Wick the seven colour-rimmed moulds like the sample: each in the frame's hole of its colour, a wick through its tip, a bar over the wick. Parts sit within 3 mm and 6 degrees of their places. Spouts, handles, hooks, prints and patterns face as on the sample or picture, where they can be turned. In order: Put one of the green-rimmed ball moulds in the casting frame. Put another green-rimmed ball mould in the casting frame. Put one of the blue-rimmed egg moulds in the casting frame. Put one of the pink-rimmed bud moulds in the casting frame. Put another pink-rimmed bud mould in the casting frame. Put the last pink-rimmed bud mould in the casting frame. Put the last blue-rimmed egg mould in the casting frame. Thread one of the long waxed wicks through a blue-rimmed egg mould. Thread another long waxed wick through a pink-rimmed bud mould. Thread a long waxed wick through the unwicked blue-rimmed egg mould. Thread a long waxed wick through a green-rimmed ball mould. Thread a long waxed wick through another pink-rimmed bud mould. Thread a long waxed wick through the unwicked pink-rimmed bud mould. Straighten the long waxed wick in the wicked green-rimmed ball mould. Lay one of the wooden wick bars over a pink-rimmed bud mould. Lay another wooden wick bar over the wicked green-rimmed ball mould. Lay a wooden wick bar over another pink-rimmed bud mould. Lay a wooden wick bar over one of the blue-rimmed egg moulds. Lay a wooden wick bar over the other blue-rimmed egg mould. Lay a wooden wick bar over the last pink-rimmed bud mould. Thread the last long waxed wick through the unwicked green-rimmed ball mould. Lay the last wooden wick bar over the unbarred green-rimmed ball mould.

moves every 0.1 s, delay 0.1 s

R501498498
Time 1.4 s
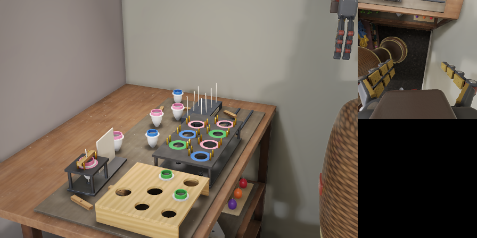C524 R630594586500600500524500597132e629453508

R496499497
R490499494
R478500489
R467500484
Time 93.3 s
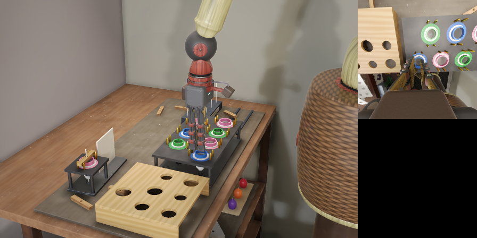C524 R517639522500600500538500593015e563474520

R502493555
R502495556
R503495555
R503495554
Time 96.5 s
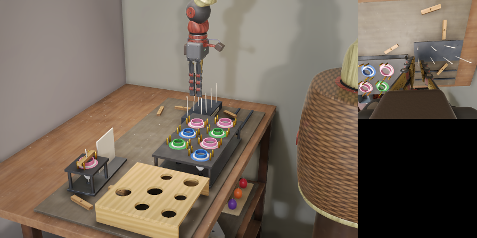C524 R519635611500600500538500593015e569483568

hold
R504502499
R507506499
R508513498
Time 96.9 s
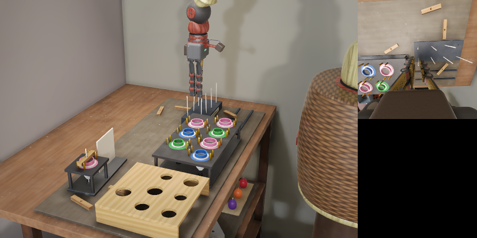C524 R519635611500600500538500593015e569483568

R505516499
R503516499
R501511499
R501505499
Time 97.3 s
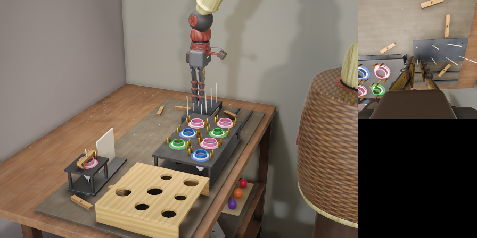C524 R521642610500600500538500593015e568487570

hold
hold
hold
R501498499500500500485
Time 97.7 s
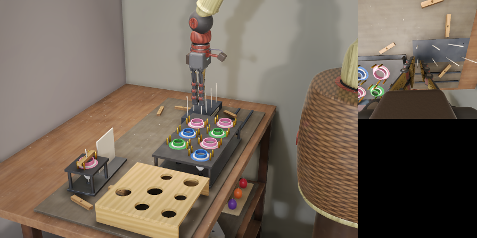C524 R521643610500600500538500593015e568488571

hold
hold
hold
hold
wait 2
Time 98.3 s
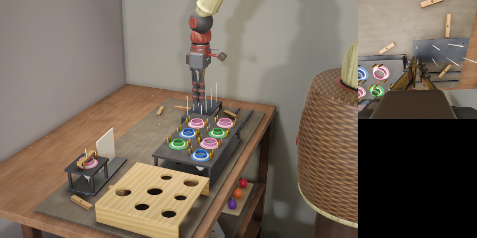C524 R521643611500600500538500593002e568488571

hold
hold
hold
R500497498
